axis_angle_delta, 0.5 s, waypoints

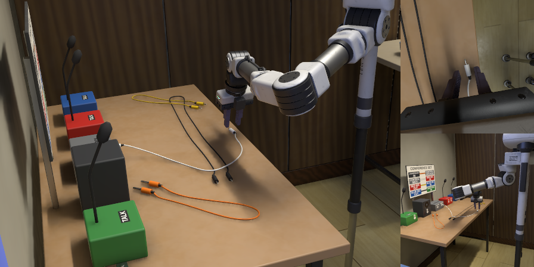R 552 -243 40, 2 -25 -97, -100 -9 0, 30. Base. Camera 1085 1226 703, -25 -88 -41, -95 30 -5

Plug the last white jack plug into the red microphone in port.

position: -0.1 -0.1 -2.6; rotation: 0.06 0.22 0.97 2.2
